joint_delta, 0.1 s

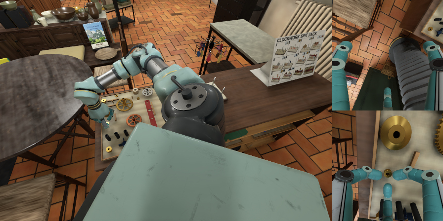R joints 69 53 -93 94 -130 85 3, 480 -333 26, 0 0 -100, -96 -28 0, 24, tips 0 -21 133, 17 10 133, -17 10 133. L joints 112 20 -93 91 -107 115 -57, 488 56 375, 0 0 -100, 0 -100 0, 142, tips 0 82 147, 71 -41 147, -71 -41 147. Torso joints 385. Base. Head -71 53. Camera 50 -72 652, 19 -57 -80, -95 -33 0

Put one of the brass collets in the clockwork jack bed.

R481492501482498480502500t500500500i501500500m500500500
